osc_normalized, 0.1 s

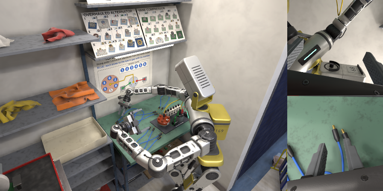R 607 -346 88, 35 53 -77, 83 -55 0, 32. L 388 37 345, -69 -71 -13, 41 -53 74, 110. Base. Camera 342 911 1043, 4 -86 -52, -100 -5 -1

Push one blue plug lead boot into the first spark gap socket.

[0.002, -0.016, -0.059, 0.000, -0.001, 0.036, 0.66, 0.000, 0.000, 0.000, 0.000, 0.000, 0.000, -1.00, 0.000, 0.000, 0.000]
